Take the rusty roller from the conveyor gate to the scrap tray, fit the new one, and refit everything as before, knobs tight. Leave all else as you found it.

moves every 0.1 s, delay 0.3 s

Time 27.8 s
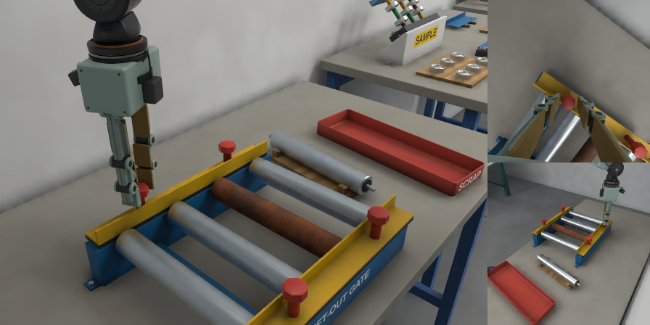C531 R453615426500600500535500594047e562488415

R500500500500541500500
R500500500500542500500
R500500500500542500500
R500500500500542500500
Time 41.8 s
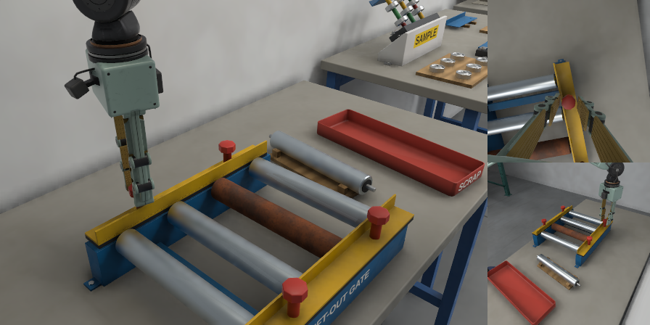C531 R453615426501600499460501592047e562488415

R500500500500542500500
R500500500500542500500
R500500500500541500500
R500500500500541500500
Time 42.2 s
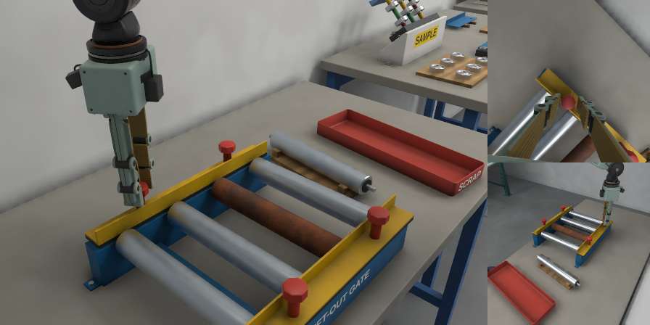C531 R453615426500600500521500598047e562488415

R500500500500541500500
R500500500500542500500
R500500500500542500500
R500500500500542500500
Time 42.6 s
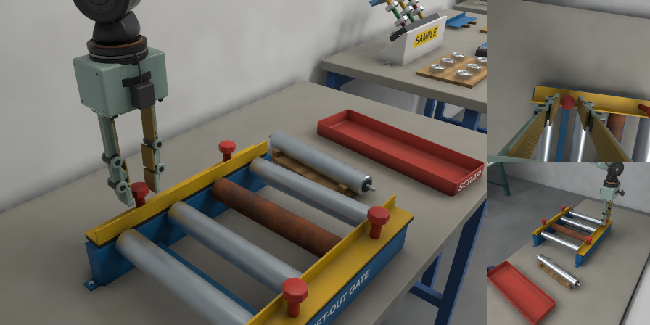C531 R453615426500600500574500568047e562488415

R500500500500541500500
R500500500500542500500
R500500500500542500500
R500500500500542500500
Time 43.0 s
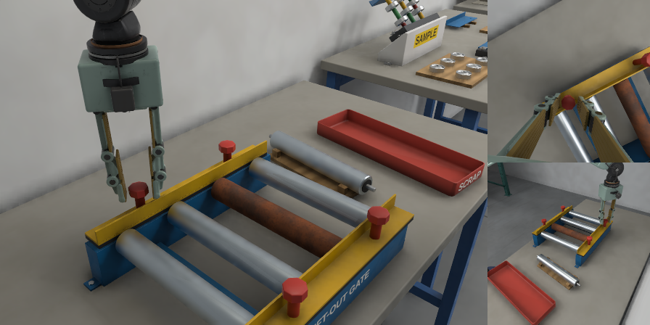C531 R453615426500600500599500512047e562488415

R500500500500541500500
R500500500500541500500
R500500500500536500460
R500500500500522500460
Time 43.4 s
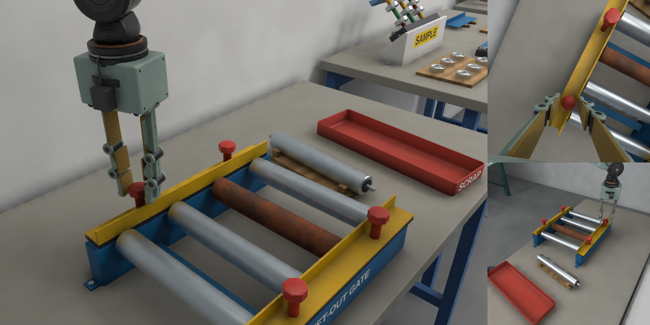C531 R453615426500600500588500452047e562488415

R500500500500503500460
R500500500500480500460
R500500500500464500490
R500500500500458500490
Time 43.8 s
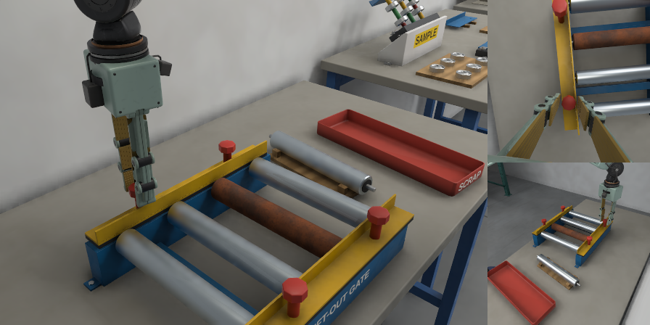C531 R453615426500600500554500416046e562488415

R500500500500458500490
R500500500500458500490
R500500500500458500500
R500500499500458500500
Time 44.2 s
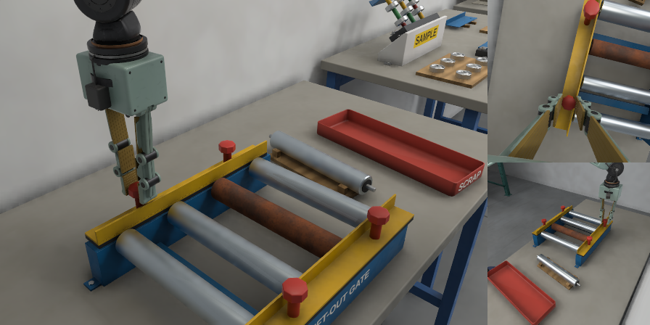C531 R453615426500600500584500446034e562488415

R501501499500458500500
R501501500500458500500
R501501500500459500500
R501501500500459500500
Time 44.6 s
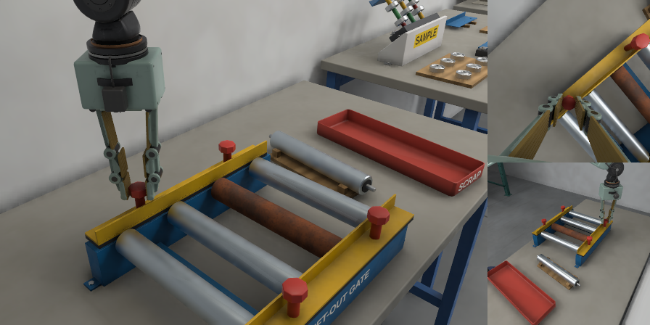C531 R453615426500600500600500505034e562488415

R501501499500458500500
R501501499500458500500
R501501500500458500500
R501501500500458500500
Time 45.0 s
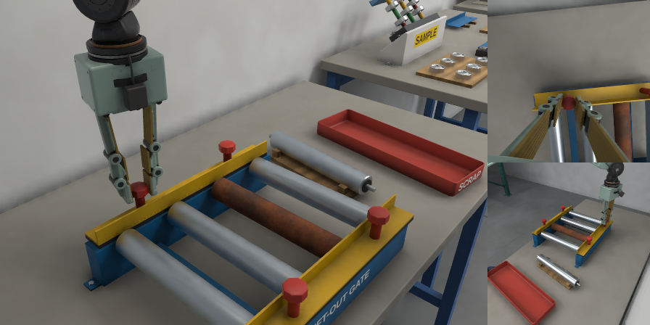C531 R452615426500600500579500561034e562488415

R502501500500458500500
R502501500500458500500
R502501500500458499500
R502501500500458499500
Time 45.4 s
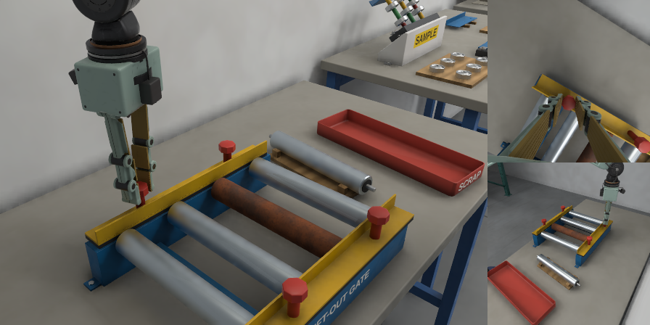C531 R452615426500600500528500596034e562488415

R502501500500459499500
R502501501500459499500
R502501501500458499500
R501501501500458499500
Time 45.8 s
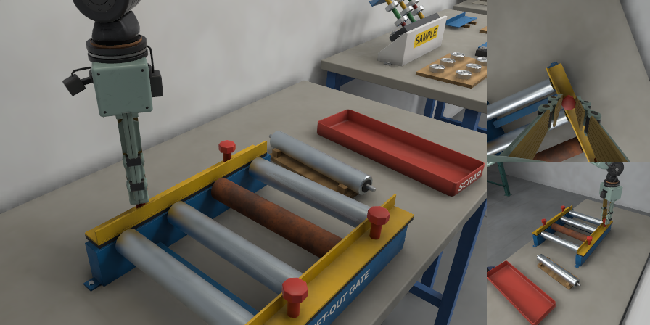C531 R452615426500600500467500594034e562488415

R501501501500458499500
R501501501500458499500
R501501501500458499500
R501501501500459500500
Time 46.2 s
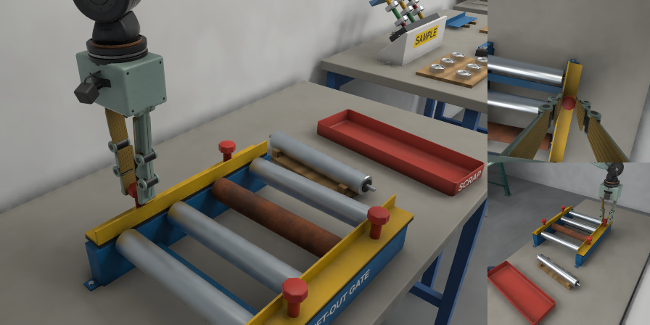C531 R452615426500600500418500557034e562488415

R501501501500459500500
R501501501500458499500
R501501501500458499500
R500501501500458500500
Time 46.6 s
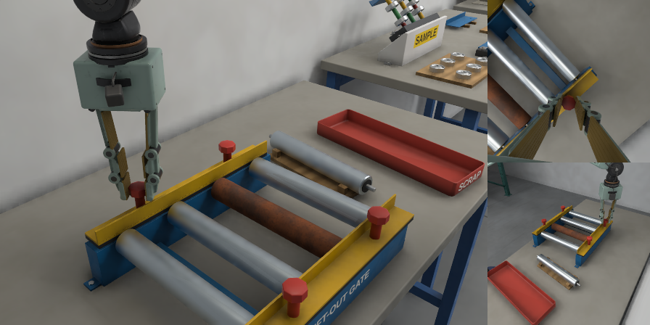C531 R453615426500600500400500499034e563487415

R500501501500465500500
R500501501500481500500
R500501501500494500500
hold
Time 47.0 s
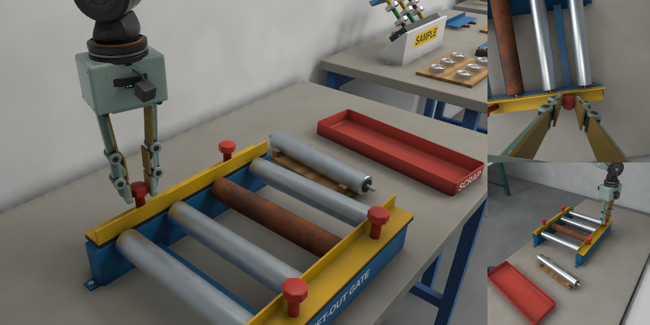C531 R453615426500600500419500441034e562488415

hold
R500501501500517500513
R500501501501535500500
R500501501501543500500
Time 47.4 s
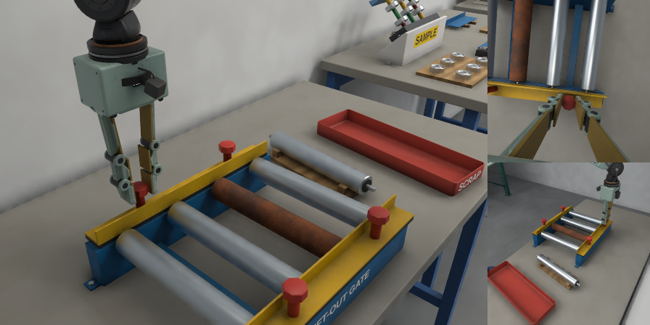C531 R453615426500600500431500428034e562488415

R500501501500543500500
R500500500500542500500
R500500500500542500500
R500500499500542500500
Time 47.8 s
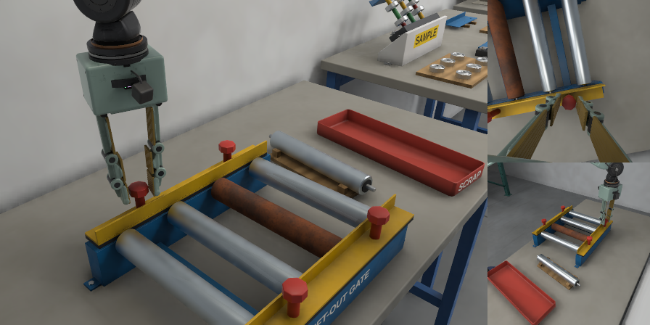C531 R453615426500600500408500461047e562488415

R500500500500541500500
R500500500500541500500
R500500500500542500500
R500500500500542500500
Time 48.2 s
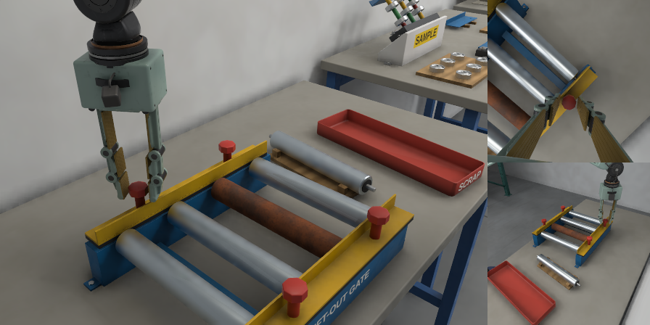C531 R453615426500600500402500522047e562488415

R500500500500542500500
R500500500500541500500
R500500500500542500500
R500500500500542500500
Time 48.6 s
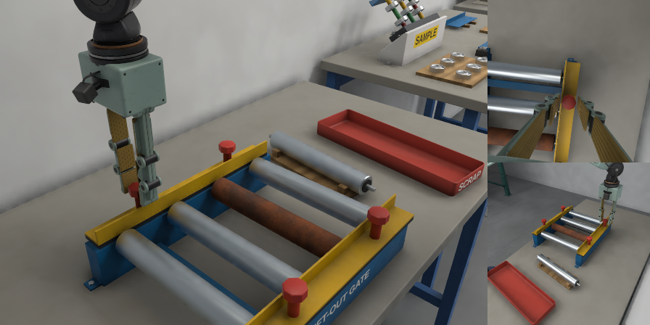C531 R453615426500600500433500575047e562488415

R500500500500542500500
R500500500500541500500
R500500500500541500500
R500500500500541500500
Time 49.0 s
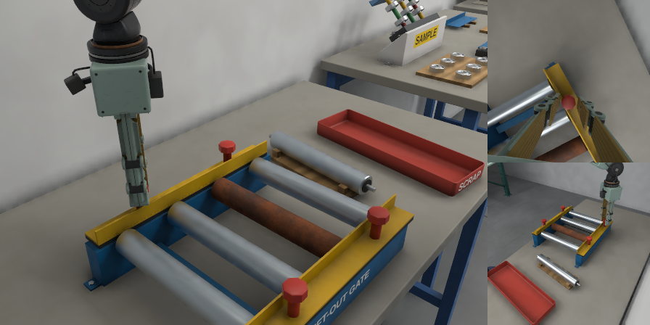C531 R453615426500600500490500599047e562488415

R500500500500542500500
R500500500500542500500
R500500500500542500500
R500500500500542500500
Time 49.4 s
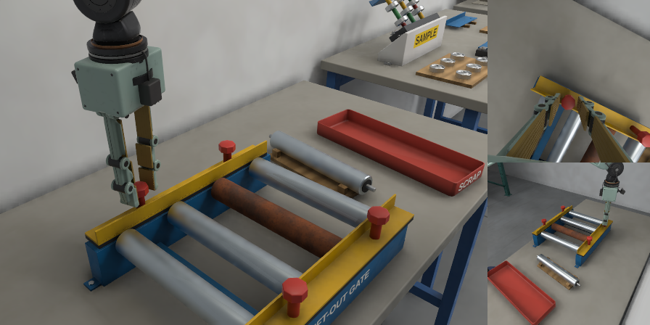C531 R453615426500600500549500587047e562488415

R500500500500542500500
R500500500500542500500
R500500500500541500500
R500500500500541500500
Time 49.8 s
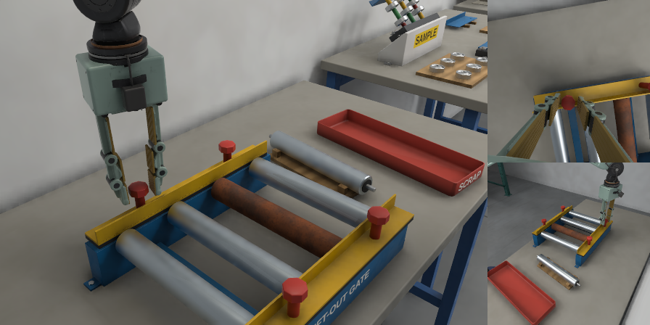C531 R453615426500600500591500542047e562488415

R500500500500542500500
R500500500500542500500
R500500499500541500500
R500500499500541500500
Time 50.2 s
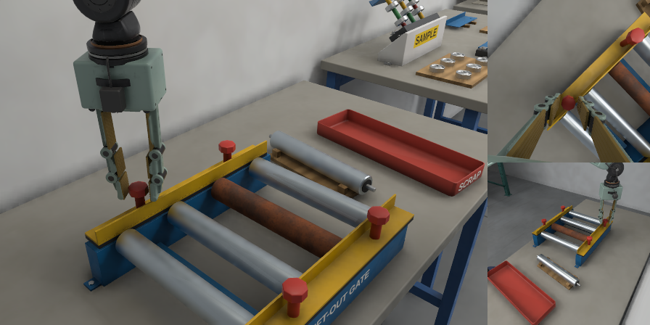C531 R453615426500600500598500482047e562488415

R500500500500538500460
R500500500500524500460
R500500500500505500460
R500499500500482500460
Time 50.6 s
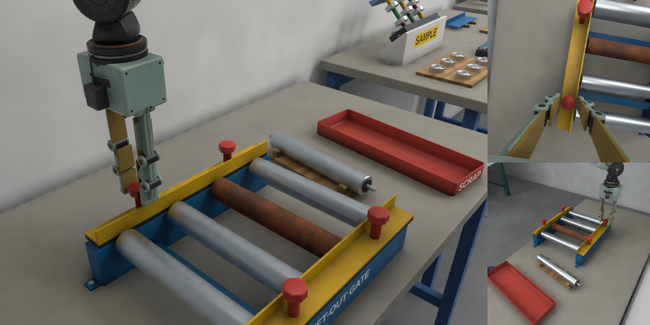C531 R453615426500600500570500428047e562488415

R500499500500465500490
R500498500500458500490
R500498500500458500490
R500497500500458500500
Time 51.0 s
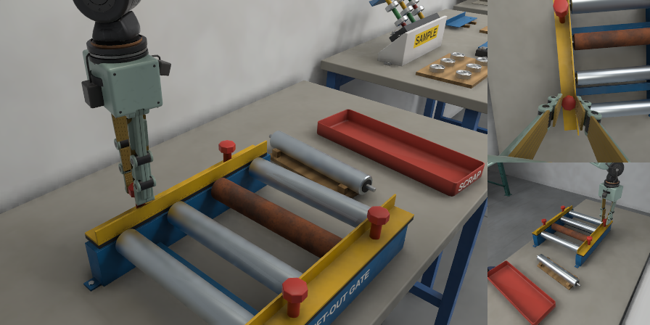C531 R453615426500600500562500421034e562488415

R500497500500458500500
R500496500500458500500
R501496499500458500500
R501495499499458500500
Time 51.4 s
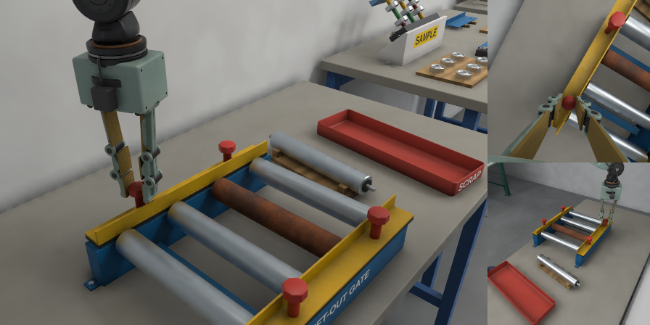C531 R453615426500600500596500472034e562488415

R501495500499458500500
R501495500500458500500
R501495500500459500500
R501495499499459500500
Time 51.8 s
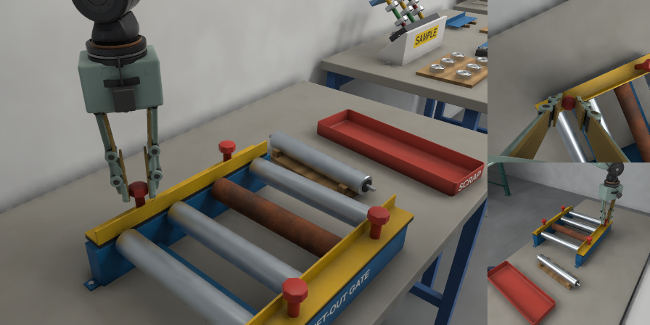C531 R453615426500600500594500533034e562488415

R501495500499458500500
R502495500500458500500
R502495500499458500500
R502495500499458500500
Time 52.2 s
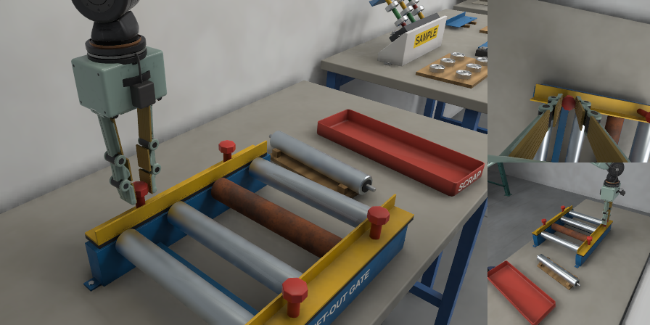C531 R452615426500600500558500582034e562488415

R502496500499458500500
R502496500499458500500
R502496500500459499500
R502496501500458499500
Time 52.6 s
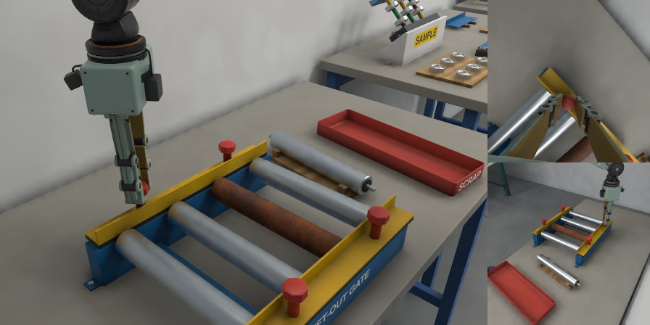C531 R452615426500600500499500600034e562488415

R502496501499458499500
R501496501499459499500
R501496501500459499500
R501496501500458499500
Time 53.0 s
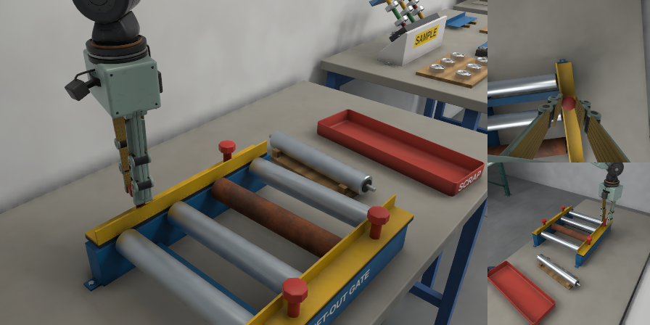C531 R452615426500600500441500581034e562487415

R501496501500458499500
R501496501500458499500
R501496501500458499500
R501496501500458499500
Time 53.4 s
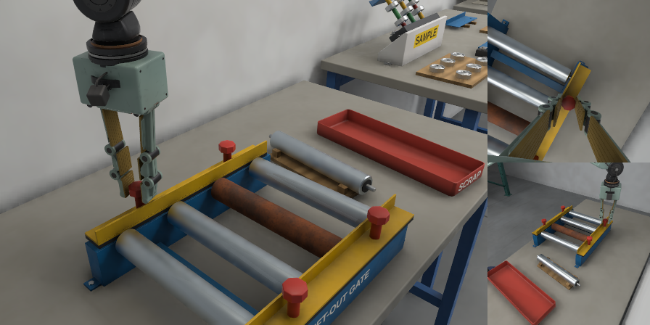C531 R453615426500600500405500532034e563487415

R501496501500459499500
R500496501500458499500
R500496501500458499500
R500499501500458500500
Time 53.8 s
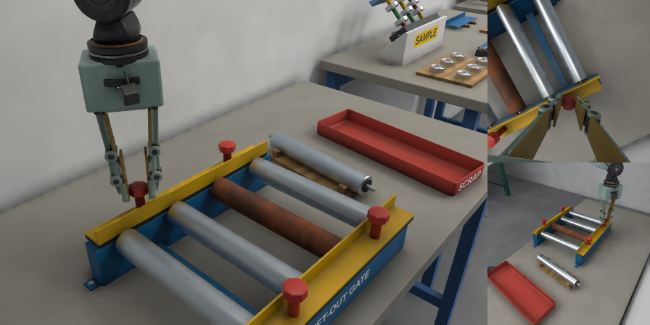C531 R453615426500600500404500471034e563487415

R501502501500459500500
R501500501500465500500
R500500500500480500500
hold
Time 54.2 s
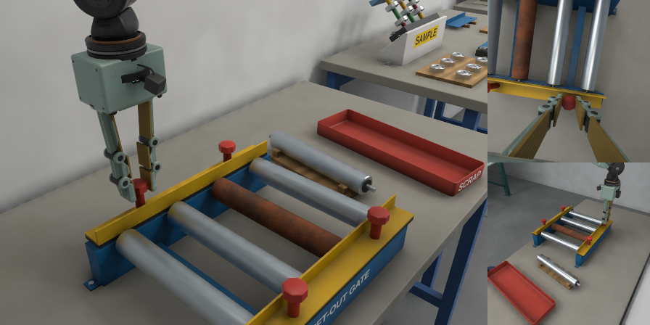C531 R453614426500600500439500420034e562488415

hold
hold
hold
hold
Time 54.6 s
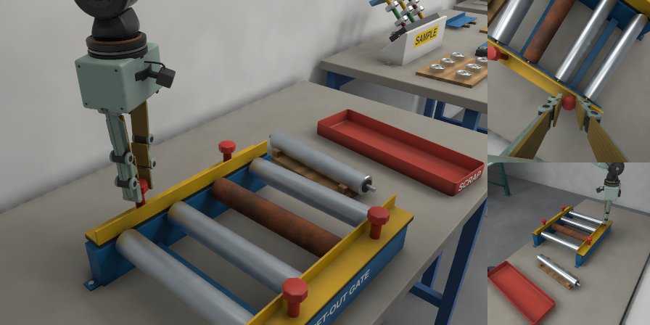C531 R453614426500600499468500405034e562488415

R500501500
hold
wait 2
R500490500
R500480502500501500500
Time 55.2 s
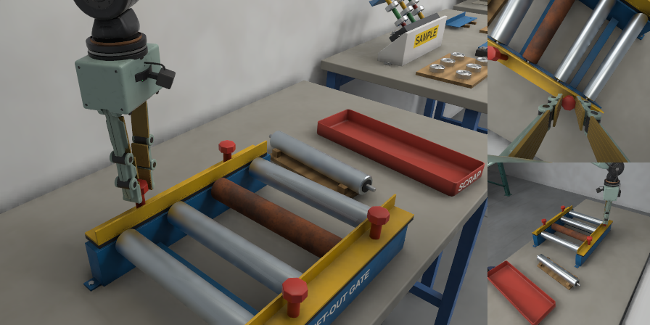C531 R453614426500600500468500405034e562488415

R502475509500507500500
R503480518500514500500
R506488532500524500500
R508495544500533500500
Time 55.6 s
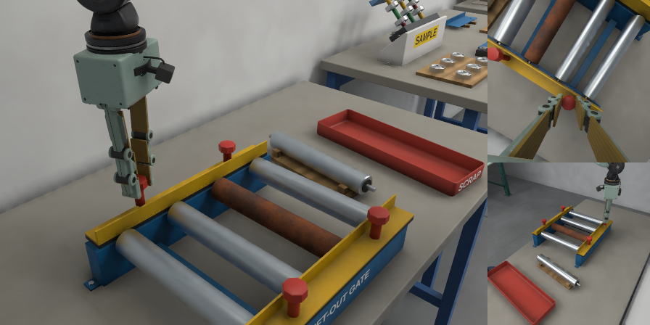C531 R453610426500600500468500405034e563486415

R509500550500538500500
R509501552500540499500
R510500552500540499500
R510501553501540500500
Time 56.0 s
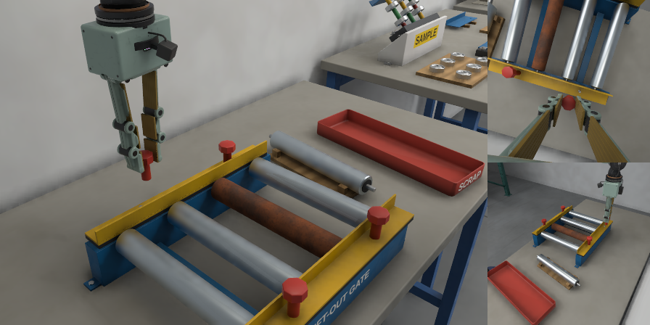C531 R455604439500600500438500421034e566482422

R510500553501540500500
R509500553501541500500
R509501552501541499500
R509503549501540499500
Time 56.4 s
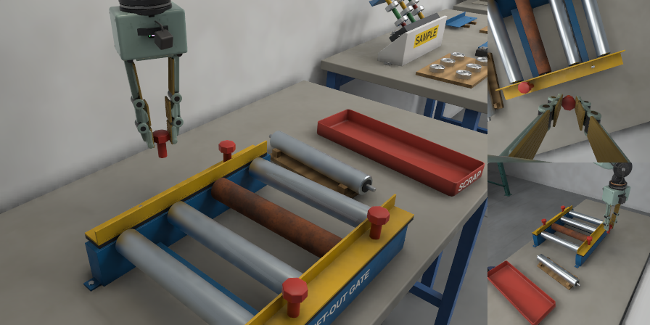C531 R459605461500600499405500470034e568483435

R508508544502540500500
R507515538502540500500
R506521532502541500500
R504527525501540500500
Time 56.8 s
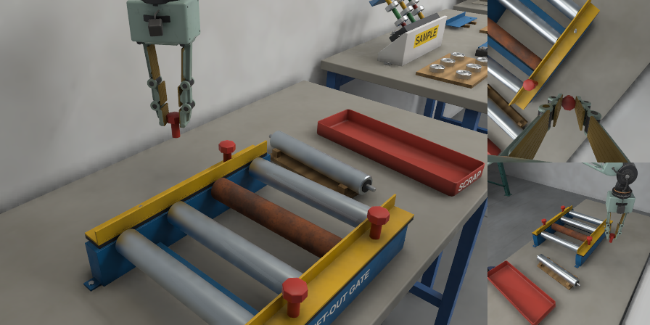C531 R463605483501600499404501529034e570487447

R503534518501540500500
R502541512501540500500
R501546506501539500500
R501546503501537501500
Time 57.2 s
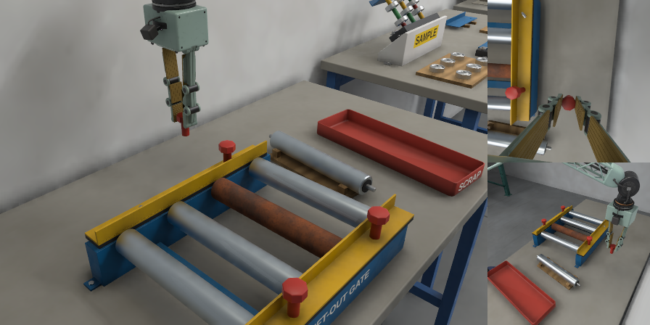C531 R466613497501600499438501578034e570493456

R500537501501529501500
R500525500501520501500
R500512500501510501500
R500506500
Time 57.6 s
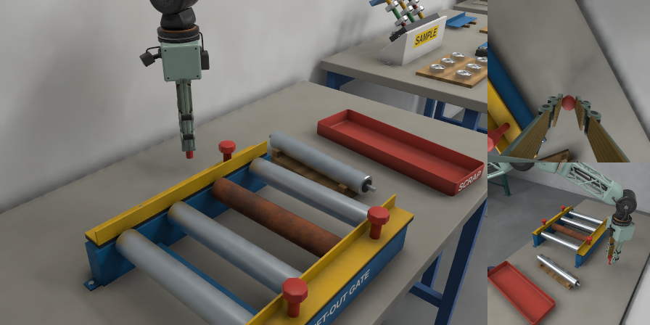C531 R467632500501600499490501600034e567503459

R500502499500500500500
R500503499500500500520
hold
hold
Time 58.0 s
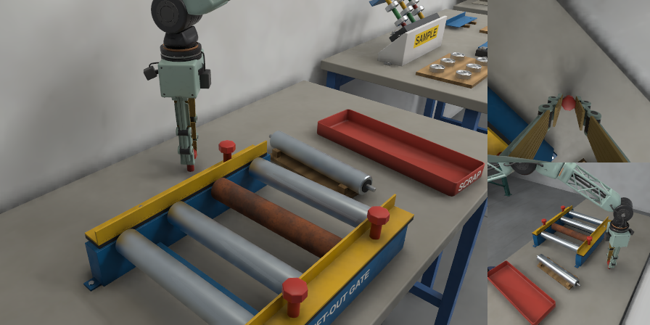C531 R467639500500600500509500600034e566506459

R500502500
hold
hold
hold
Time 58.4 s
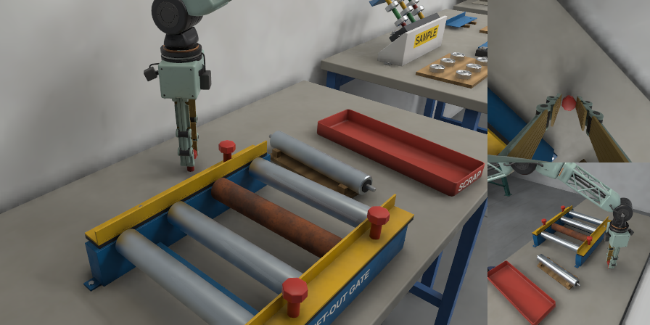C531 R467640500500600500509500600047e566506459

hold
hold
R500490500500509500500
R500478500500520500500
R500464500500531500500
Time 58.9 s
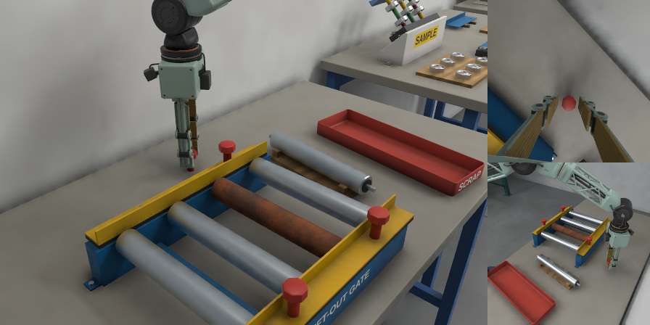C531 R467639500500600500509500600054e566506459

R500457500500538500500
R501454499499541499500
R501455498499541499500
R503461497500541499500
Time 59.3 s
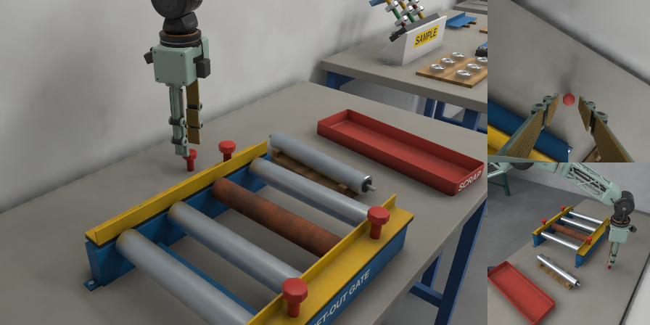C531 R467629500500600500542500591054e567501458

R505464493500541499500
R508468489500541499500
R511473485500541499500
R515478481500540500500
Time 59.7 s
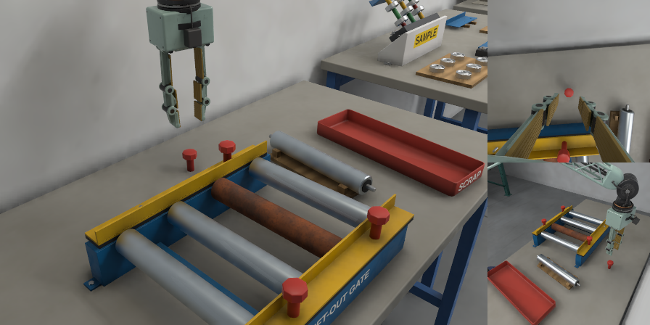C531 R468611499500600500586500551054e571491457

R517483478499539500500
R520488475499539499500
R523494471499540499500
R525497467499540499500
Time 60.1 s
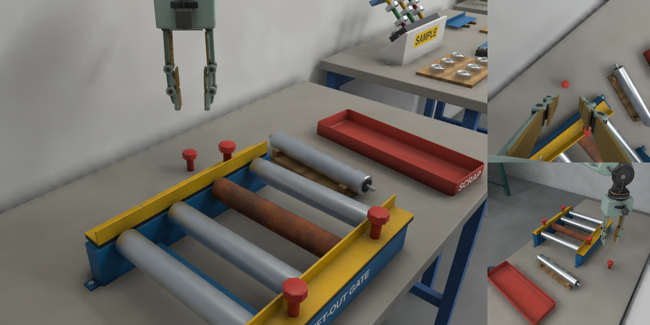C531 R473600492499600501600501493054e576478452

R526498466499539499500
R525501467499538498500
R522508472499539498500
R517516478499539499500
